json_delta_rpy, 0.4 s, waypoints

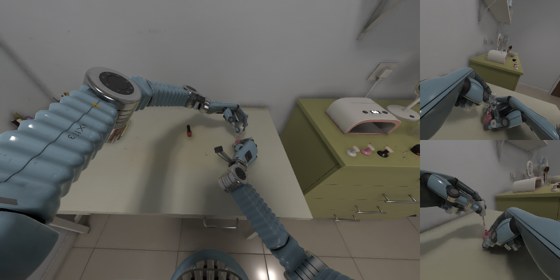R 573 -115 23, 66 39 -64, 57 -82 9, 0, tips 18 72 128, 16 107 127, 6 64 81, -10 64 58, -22 63 51. L 584 -109 109, -65 -36 -67, -48 88 0, 0, tips 18 -78 126, 17 -103 127, 7 -68 81, -9 -65 58, -22 -63 50. Camera 154 2 510, 67 2 -74, 3 -100 0

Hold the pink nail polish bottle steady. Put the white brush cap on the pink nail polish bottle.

{"right": {"position": {"x": 0.1, "y": -0.1, "z": -0.8}, "rotation": {"roll": 0.0, "pitch": 0.0, "yaw": 0.1}, "thumb": {"thumb_x": -1.4, "thumb_y": 9.2, "thumb_z": -2.9}, "index": {"index_x": 1.9, "index_y": -12.2, "index_z": -2.2}, "middle": {"middle_x": 1.0, "middle_y": 0.3, "middle_z": -4.0}, "ring": {"ring_x": -0.3, "ring_y": -0.1, "ring_z": 0.2}, "little": {"little_x": 0.8, "little_y": -0.2, "little_z": -0.4}}, "left": {"position": {"x": 0.7, "y": -0.8, "z": -4.8}, "rotation": {"roll": 0.1, "pitch": -0.1, "yaw": 0.3}, "thumb": {"thumb_x": -2.0, "thumb_y": -9.2, "thumb_z": -3.3}, "index": {"index_x": 2.0, "index_y": 12.4, "index_z": -2.9}, "middle": {"middle_x": 0.7, "middle_y": 1.0, "middle_z": -3.7}, "ring": {"ring_x": -0.5, "ring_y": 0.3, "ring_z": 0.4}, "little": {"little_x": 0.6, "little_y": 0.0, "little_z": -0.3}}}
